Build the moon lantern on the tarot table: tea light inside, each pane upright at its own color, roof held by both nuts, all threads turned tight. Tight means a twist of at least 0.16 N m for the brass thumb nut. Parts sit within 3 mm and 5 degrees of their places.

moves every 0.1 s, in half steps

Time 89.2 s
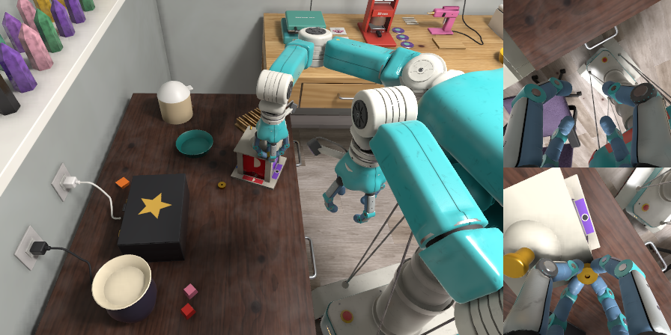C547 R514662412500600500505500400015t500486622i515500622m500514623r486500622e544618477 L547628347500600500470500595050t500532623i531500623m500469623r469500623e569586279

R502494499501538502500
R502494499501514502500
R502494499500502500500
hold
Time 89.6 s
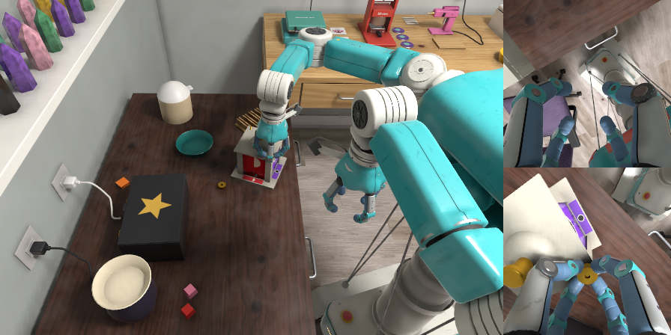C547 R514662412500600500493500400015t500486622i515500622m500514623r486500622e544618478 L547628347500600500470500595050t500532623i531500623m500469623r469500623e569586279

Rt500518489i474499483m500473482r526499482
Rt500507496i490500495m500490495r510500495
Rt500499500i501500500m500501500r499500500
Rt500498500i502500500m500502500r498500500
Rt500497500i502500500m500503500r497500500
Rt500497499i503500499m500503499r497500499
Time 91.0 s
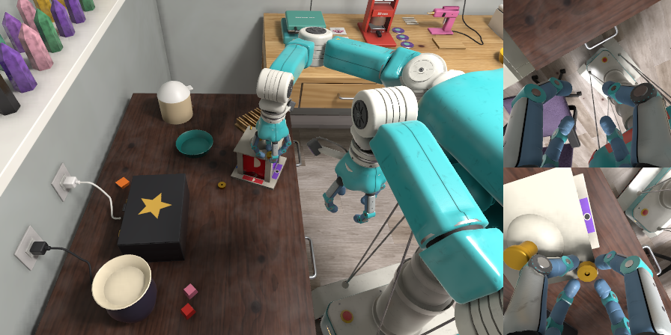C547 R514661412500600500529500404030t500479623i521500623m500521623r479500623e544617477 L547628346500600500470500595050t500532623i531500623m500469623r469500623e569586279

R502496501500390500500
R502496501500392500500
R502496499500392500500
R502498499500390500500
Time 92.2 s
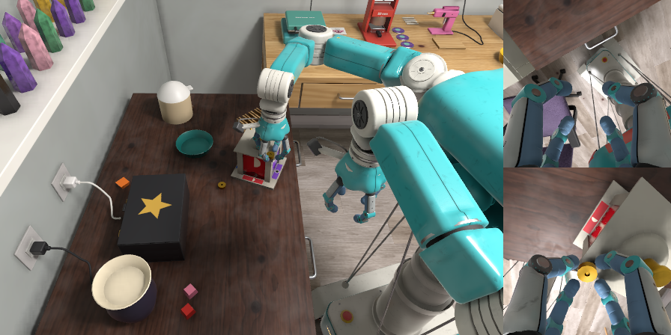C547 R514661412500600500543500590030t500479623i522500623m500521623r479500623e544616478 L547628346500600500470500595050t500532623i531500623m500469623r469500623e569586279

R500496500500392500500
R500498500500392500500
R502498499499392498500
R502498501500390500500
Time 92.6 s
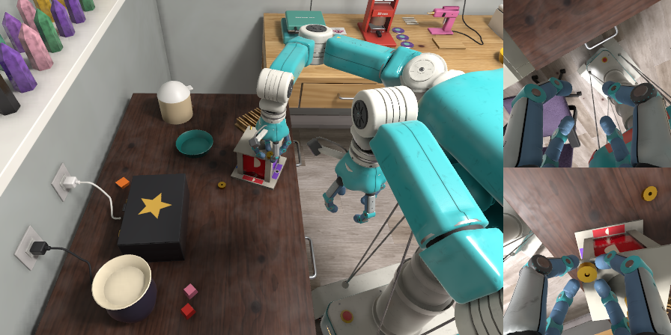C547 R514661412500600500466500594030t500479623i522500623m500521623r479500623e544616478 L547628346500600500470500595050t500532623i531500623m500469623r469500623e569586279

R502496501500392500500
R502498501500390500500
R500498500500396500500
R500498500500420500500
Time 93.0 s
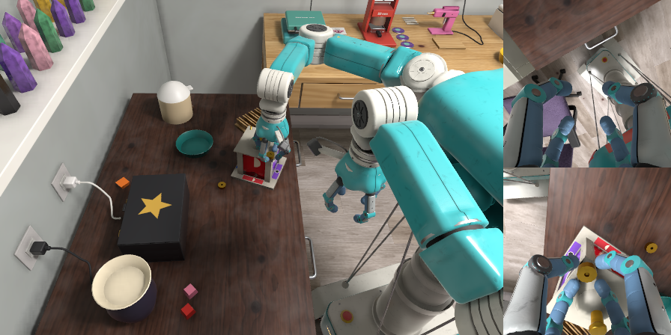C547 R514661412500600500410500544030t500479623i522500623m500521623r479500623e544615478 L547628346500600500470500595050t500532623i531500623m500469623r469500623e569586279

R502498499500450500500
R502498501500474500500
hold
hold
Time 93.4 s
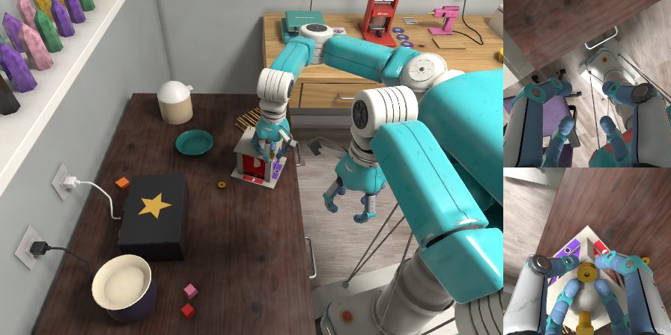C547 R514661412500600500404500529030t500479623i522500623m500521623r479500623e544615478 L547628346500600500470500595050t500532623i531500623m500469623r469500623e569586279

hold
R500498500
Rt500504500i497500500m500497500r504500500
R502498499500504500500i496500500m500496500r505500500
R502498499500512500500t500505500m500496500
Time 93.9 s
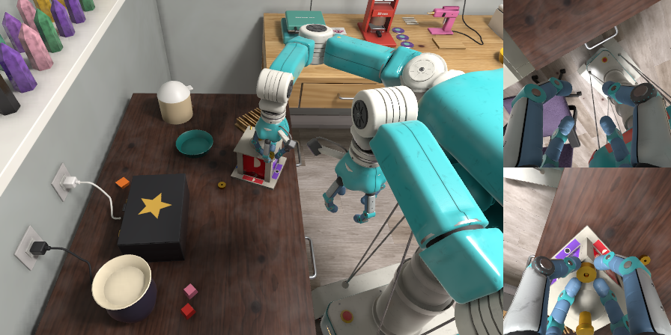C547 R514661412500600500405500531024t500482623i519500623m500519623r482500623e544616478 L547628346500600500470500595050t500532623i531500623m500469623r469500623e569586279

R502498499500528500500t500505500i496500500m500496500r505500500
R501498502500546500500t500501500i496500500m500496500r501500500
R500498500500556500500t500499500i496500500m500495500
R500498500500552500500i498500500m500495500
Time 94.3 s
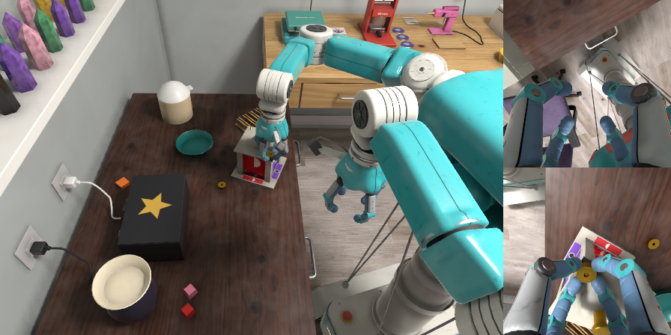C547 R513661412500600500420500560020t500482624i516500623m500516624r482500624e544616478 L547628346500600500470500595050t500532623i531500623m500469623r469500623e569586279

R502496499500534500500t500506498i494500497m500493497r508500497
Rt500516492i480500489m500480488r522500488
Rt500524485i470500477m500469476r533500476
Rt500525483i467500474m500467472r535500473
Rm500467473
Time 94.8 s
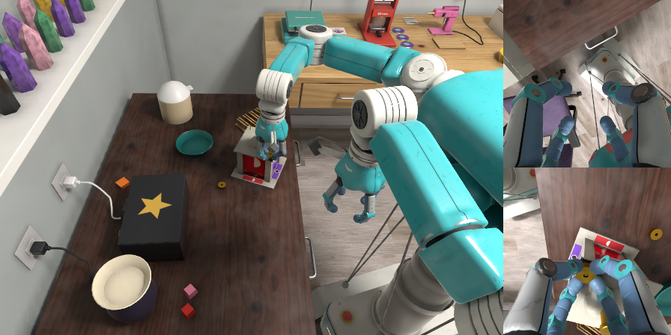C547 R513662412500600500427500568015t500485622i513500622m500513622r485500622e544616478 L547628347500600500470500595050t500532623i531500623m500469623r469500623e569586279

Ri469500475
Rm500468474
R504492499
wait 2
R502492499501500502500
hold
R502492499500516500500
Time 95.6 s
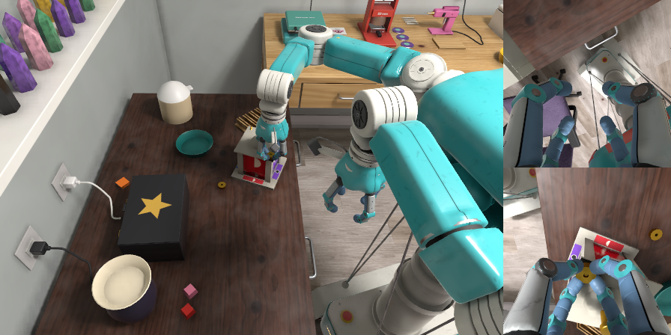C547 R514662412500600500427500568015t500485622i513500622m500513622r485500622e544616478 L547628347500600500470500595050t500532623i531500623m500469623r469500623e569586279

R502494499500544500500e501494502
R502494501501566502500
R502492501501572502500
R502492501500572500500
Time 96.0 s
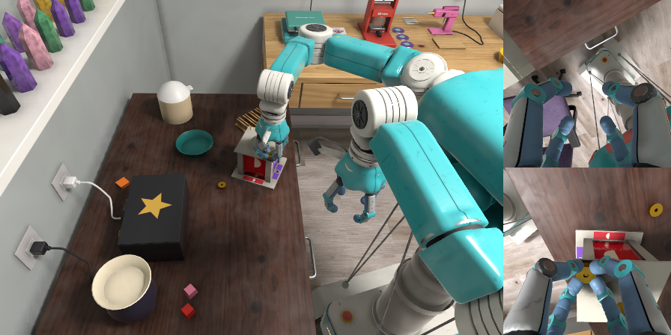C547 R514662412500600500460500592015t500485622i513500622m500513622r485500622e544615478 L547628346500600500470500595050t500532623i531500623m500469623r469500623e569585279

R502492499500574500500
R502492499501574502500
R502492499501572502500
R502494499500572500500i469501476r534501474
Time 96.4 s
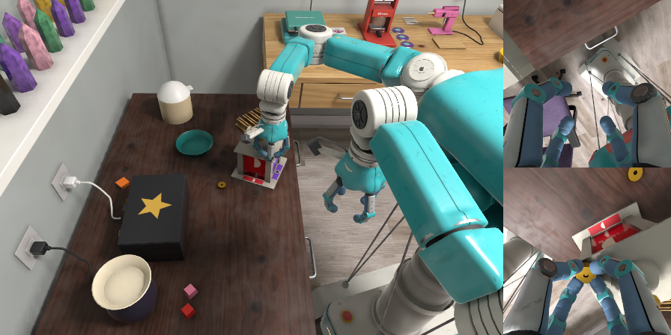C547 R514662412500600500513500599015t500485622i513500622m500513622r485500622e544616478 L547628347500600500470500595050t500532623i531500623m500469623r469500623e569585279

R502492499500574500500
R502492501501574502500i469501476r534501474
R502492501501574502500i469501475r534501473
R502492501500574500500i469501476r534501474
